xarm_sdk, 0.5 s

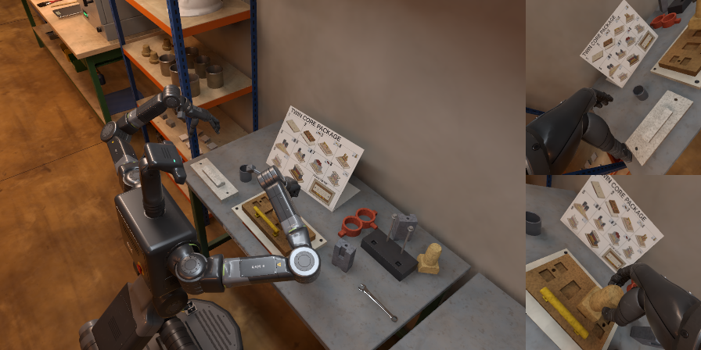R 479 -77 1049, 0 0 -100, 95 30 0, 39, tips 15 19 124, 24 73 126, 6 74 125, -10 42 56, -22 41 51. L 397 390 1097, 0 0 -100, -95 31 0, 96, tips 15 12 123, 21 -106 124, 4 -106 125, -13 -107 122, -28 -104 102. Base. Camera -183 -911 2185, 41 60 -69, 83 -56 0
right.set_servo_cartesian([478.6, -76.8, 1048.8, 179.9, 0.3, 107.4])
right.set_gripper_position(349)
right.move_thumb(14.8, 18.8, 124.4)
right.move_index(24.3, 72.9, 125.6)
right.move_middle(6.3, 73.7, 125.4)
right.move_ring(-10.0, 42.4, 55.9)
right.move_little(-21.8, 41.5, 50.6)
left.set_servo_cartesian([397.2, 389.6, 1097.2, -179.7, 0.0, -107.9])
left.set_gripper_position(850)
left.move_thumb(15.0, 12.0, 123.1)
left.move_index(21.1, -105.7, 124.2)
left.move_middle(4.0, -106.2, 125.3)
left.move_ring(-12.6, -106.9, 121.5)
left.move_little(-28.1, -104.4, 102.2)
base.move(0.0, 0.0, 0.0)

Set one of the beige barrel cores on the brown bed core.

right.set_servo_cartesian([478.3, -75.5, 1031.8, 179.8, 0.3, 107.3])
right.set_gripper_position(219)
right.move_thumb(16.1, 40.2, 120.2)
right.move_index(22.8, 61.9, 123.4)
right.move_middle(6.1, 62.6, 122.2)
right.move_ring(-10.3, 41.7, 56.3)
right.move_little(-21.4, 41.5, 50.5)
left.set_servo_cartesian([396.9, 390.2, 1096.9, -179.7, 0.0, -107.9])
base.move(-0.1, 0.0, 0.0)
